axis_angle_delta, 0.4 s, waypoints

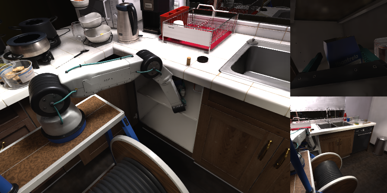R 186 -802 665, 66 -73 18, -74 -67 0, 110. Camera -404 108 1410, 55 -56 -63, -75 -66 -7

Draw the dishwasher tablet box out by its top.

position: 0.4 0.4 0.1; gripper: 10.4
